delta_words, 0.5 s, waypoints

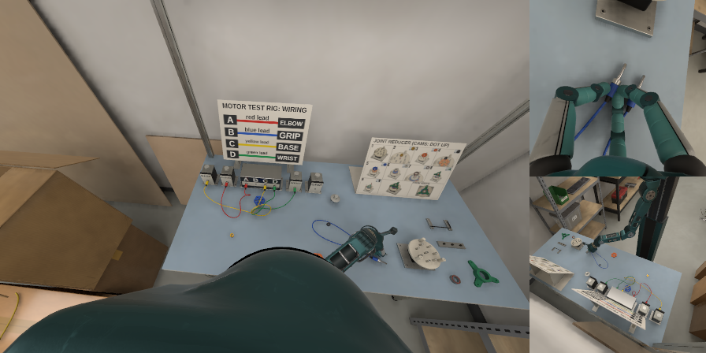R 478 808 191, 52 83 -21, -39 1 -92, 5, tips 0 -22 151, 6 4 154, -3 1 151. Base. Camera 822, 0 81 59, 100 0 0

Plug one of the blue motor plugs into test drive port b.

R left 3 up 32 near 2 tipnear 1 tipleft 1 open 22t500522489i466481470m529483474 B500500500
